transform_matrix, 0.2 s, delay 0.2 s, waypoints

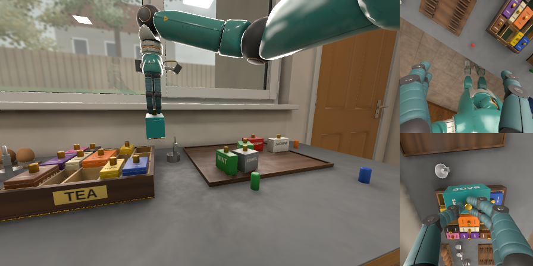R 581 -299 206, 4 -1 -100, -86 50 -4, 3, tips 0 -10 145, 12 9 146, -12 11 146. L 486 145 417, 0 0 -100, 0 -100 0, 126, tips 0 75 145, 12 -74 147, -12 -74 147. Base. Head -46 9. Camera 165 -67 205, 69 -71 -16, -72 -70 0
right matrix: -0.501 -0.865 0.035 0.581 -0.865 0.501 -0.015 -0.299 -0.005 -0.038 -0.999 0.206; gripper: 0.003; thumb: 0.000 -0.010 0.145; index: 0.012 0.009 0.146; middle: -0.012 0.011 0.146
left matrix: 1.000 0.001 0.000 0.486 0.001 -1.000 0.001 0.145 0.000 -0.001 -1.000 0.417; gripper: 0.126; thumb: 0.000 0.075 0.145; index: 0.012 -0.074 0.147; middle: -0.012 -0.074 0.147
base: 0.000 0.000 0.000
head: -0.801 0.161

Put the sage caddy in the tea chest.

right matrix: -0.497 -0.867 0.045 0.607 -0.868 0.497 -0.015 -0.258 -0.009 -0.047 -0.999 0.185; gripper: 0.000; thumb: 0.000 -0.002 0.141; index: 0.012 0.002 0.143; middle: -0.012 0.003 0.143
left matrix: 1.000 0.000 0.000 0.486 0.000 -1.000 -0.001 0.145 0.000 0.001 -1.000 0.417
head: -0.797 0.161
